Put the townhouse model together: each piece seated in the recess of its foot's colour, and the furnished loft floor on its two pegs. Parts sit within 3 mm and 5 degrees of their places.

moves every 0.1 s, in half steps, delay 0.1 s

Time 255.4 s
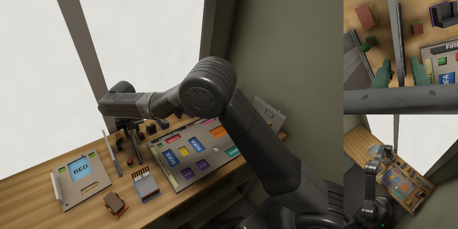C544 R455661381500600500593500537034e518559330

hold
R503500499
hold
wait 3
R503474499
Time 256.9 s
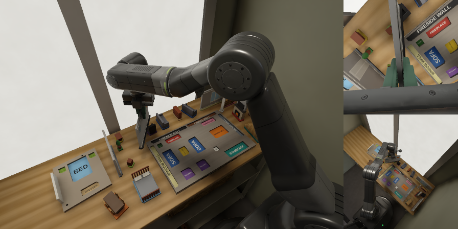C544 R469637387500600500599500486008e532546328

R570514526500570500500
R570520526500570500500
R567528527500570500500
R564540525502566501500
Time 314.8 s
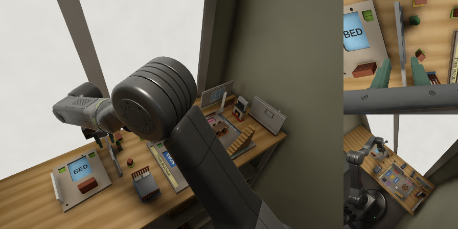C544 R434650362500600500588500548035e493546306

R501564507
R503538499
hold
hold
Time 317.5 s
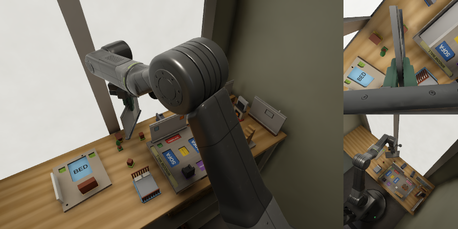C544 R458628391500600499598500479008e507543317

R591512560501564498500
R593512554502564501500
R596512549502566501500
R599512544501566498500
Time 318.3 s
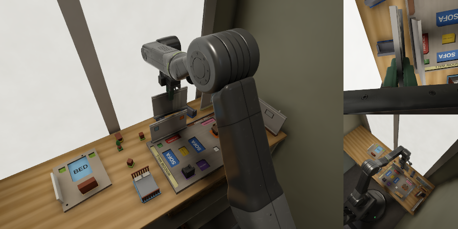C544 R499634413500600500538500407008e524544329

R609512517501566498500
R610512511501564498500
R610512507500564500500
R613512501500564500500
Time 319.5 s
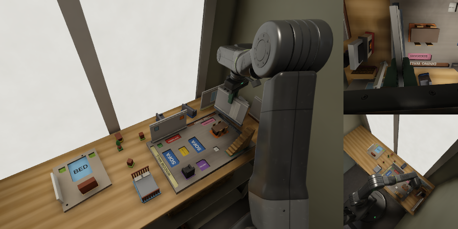C544 R568643414500600500418500443008e554541333

R512558495
R502536496
R501514498500500500500
hold
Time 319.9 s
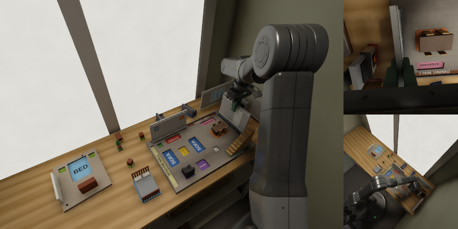C544 R573654413500600501414501449008e556544337

hold
R498498499
hold
R496498498
hold
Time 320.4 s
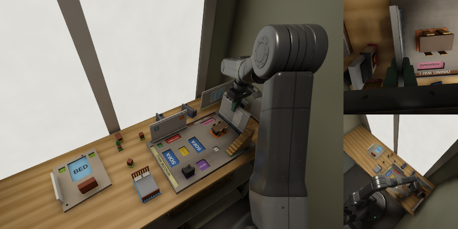C544 R573654413500600501414501449008e556544337

hold
hold
R499504497
R501508498
R501508498
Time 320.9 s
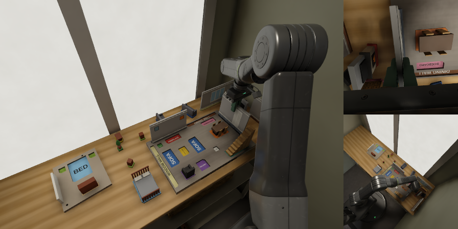C544 R572654413500600501414501449008e555544337

R501506498
R499506497
R499508497
R499510497
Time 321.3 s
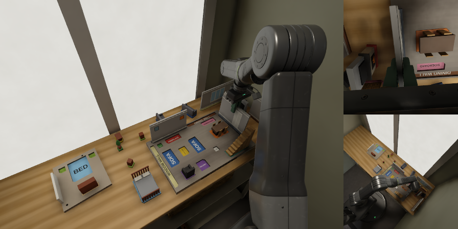C544 R572655413500600501414501449008e555544338

R501510498
R498510499
R498508499
hold
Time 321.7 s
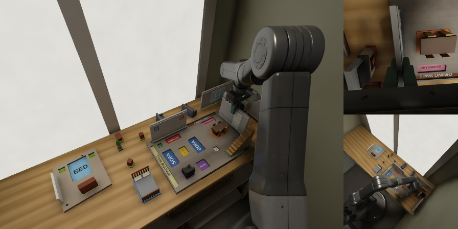C544 R572657413500600501414501449008e555545339

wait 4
R499502497
hold
hold
hold
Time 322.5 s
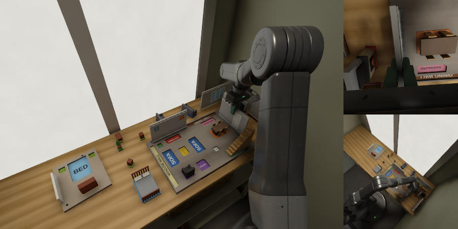C544 R572658413501600501414501449008e555545339

R500502500500500500510
R500502500500500500508
hold
hold
hold
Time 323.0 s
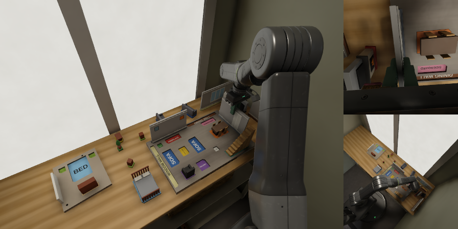C544 R572658413501600501414501449017e555545339

R499500497
hold
hold
hold
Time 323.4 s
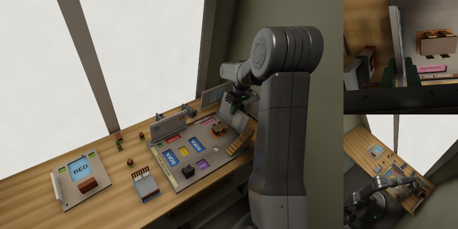C544 R572658413501600501414501449016e555545339

hold
hold
hold
R501472498
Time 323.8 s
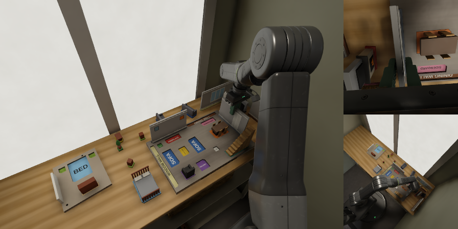C544 R572658413501600501414501449016e555545339

R500440500
R499414506500498500500
R494412520500492500524
R488436552500480500500
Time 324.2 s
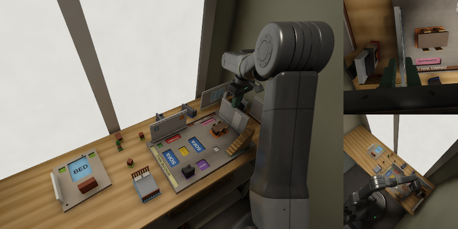C544 R572644414501600501415501448016e555542335

R480472589499468502500
R475504611497460501500
R473520615500458500500
R478524592500464500500
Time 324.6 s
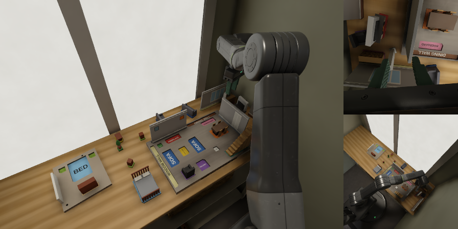C544 R568639433500600500429500429040e554550344

R486518565500474500500
R494508533
R497502510502496501500
hold
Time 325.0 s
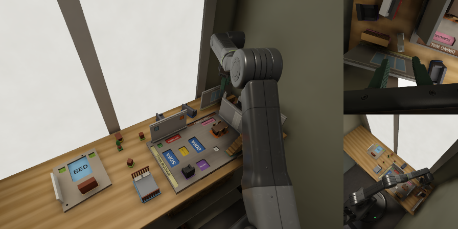C544 R565642445500600499441499419040e552564356

hold
hold
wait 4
R504526493
R508554489500502500500
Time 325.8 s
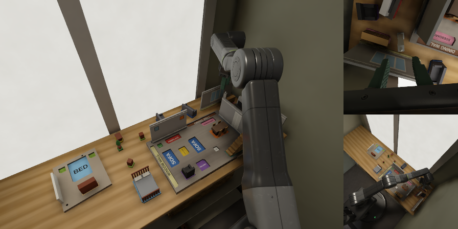C544 R565642445500600500442500419040e552564356

R512580486
R511588488501502498500
R507584490
R503564495
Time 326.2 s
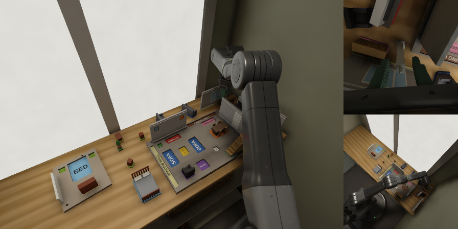C544 R568659443500600500440500420040e553566357

R502534496
R499512497
R499500497
R499500497500500500469
hold
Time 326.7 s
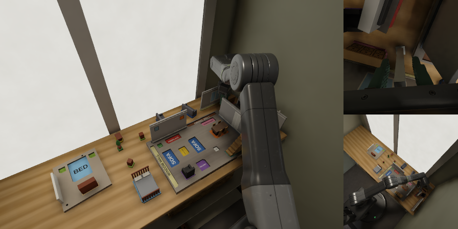C544 R568666442501600500440500420040e553569359

hold
hold
hold
hold
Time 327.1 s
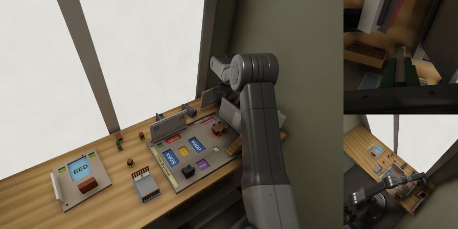C544 R568666442501600500440500420013e553569359

hold
R500500500500500500494
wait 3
R499470497
R499434497
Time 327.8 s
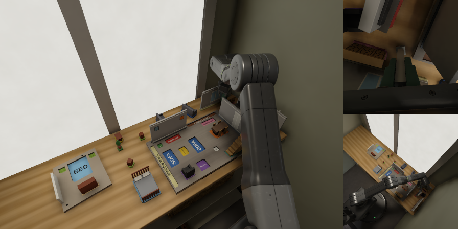C544 R568666442500600500440500420013e553569359

R498394495502498501500
R498372487500496500500
R494362477500490500500
R489376465500484500500
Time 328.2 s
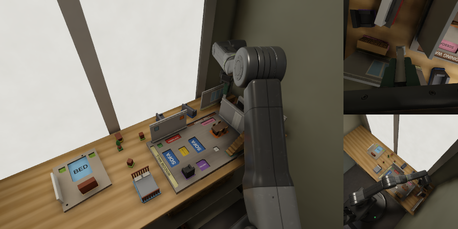C544 R568646442500600500442500419013e553561354

R484416446500474500500
R479458425498464499500
R472490403498454499500
R466504389500446500500
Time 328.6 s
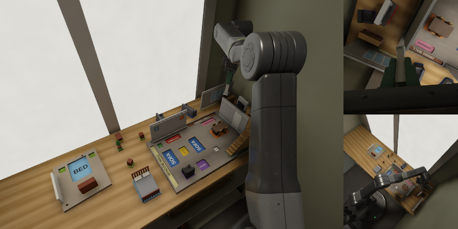C544 R565627431501600500458500409013e552547341

R466512382500442500500
R467514380498442499500
R467516380498442499500
R466520382497442501500
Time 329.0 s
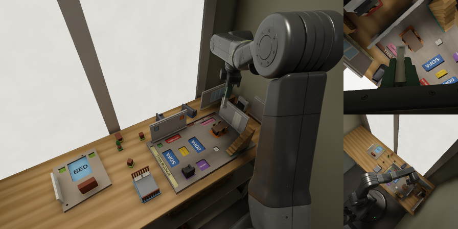C544 R557629407501600501498501400013e549533322

R467538387499444502500
R472562396500448500500
R478592418498460499500
R483610443498472499500
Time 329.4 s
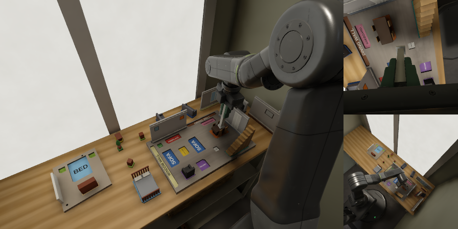C544 R551637383501600501538501408013e548526306

R491602470500486500500
R496574486
R500540496
R501514498500500500500
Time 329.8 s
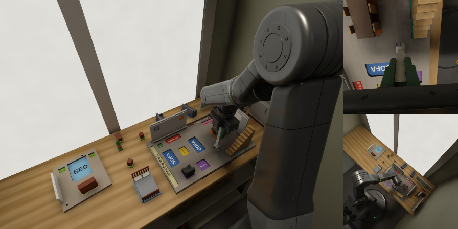C544 R548657375501600501550500413013e545529313

hold
hold
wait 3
R499502502
hold
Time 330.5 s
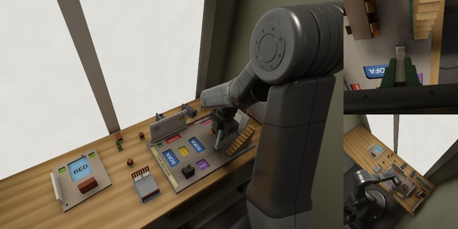C544 R548659375501600501550500413013e545530315

hold
R501500498
hold
R501504498
R501508498500498500500
R501508498
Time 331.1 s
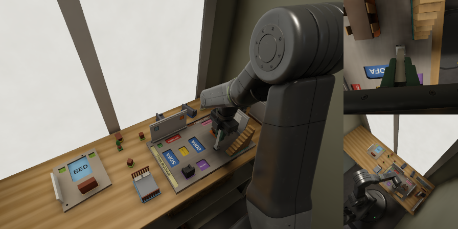C544 R548659375501600501550500413013e544530315

R498508499
R498508499
R500508500
R501508498
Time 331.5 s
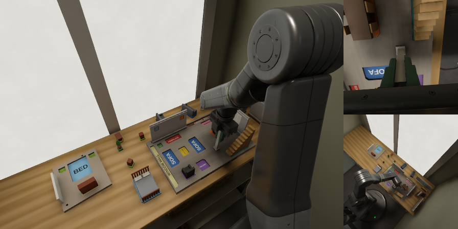C544 R548660375501600501551500414013e544531316

R501510498
R500510500
R500510500
hold
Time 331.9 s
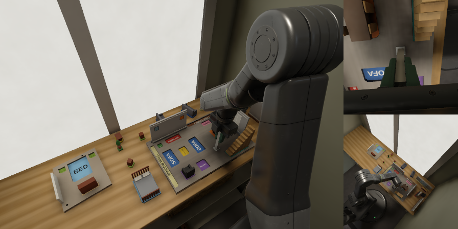C544 R548662375501600501551500414013e544531317

hold
hold
R501502498500500500510
R501502498500500500508
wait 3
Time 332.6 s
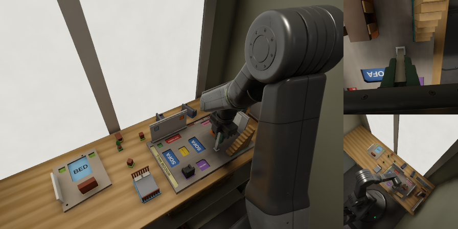C544 R549663375501600501551500414013e544531318

hold
hold
hold
hold
hold
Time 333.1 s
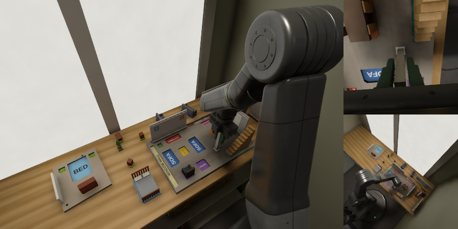C544 R549663375501600501551500414021e544531318

hold
R498474499
R498444499
R500410500
R504394500500498500513
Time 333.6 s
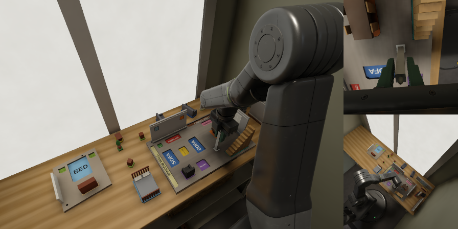C544 R548657375501600501551500414021e545529314

R517402502500490500500
R536428508500478500500
R565458519497460501500
R586480526500446500500
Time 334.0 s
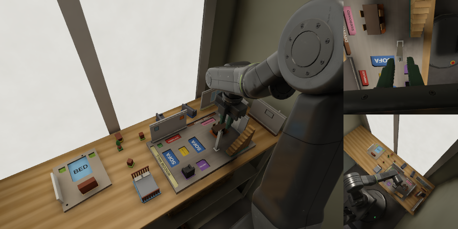C544 R552637376501600501557500418021e549524301

R597498527500440500500
R599506526500440500500
R600514529498438499500
R599516528501438498500
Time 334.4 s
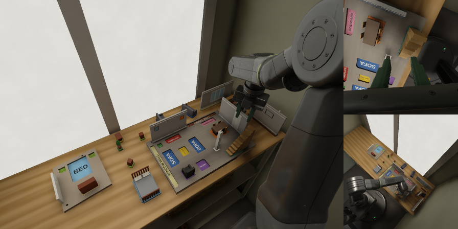C544 R572635382499600500586501448034e555525306

R597516527501438498500
R599514528501438498500
R599516528500438500500
R597516527500438500500
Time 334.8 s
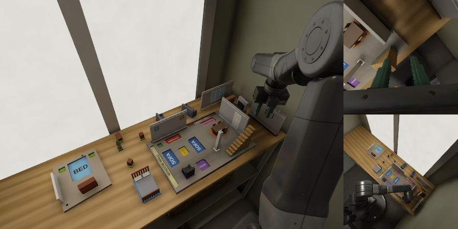C544 R593638388500600500600500491034e564530315

R597514527501440498500
R591512524501442498500
R572510518501454498500
R550508513501468498500
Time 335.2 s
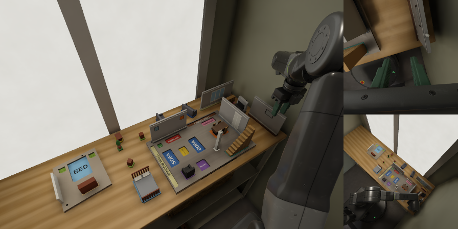C544 R614641394499600500594501535034e574536324

R524504506501484498500
hold
hold
hold
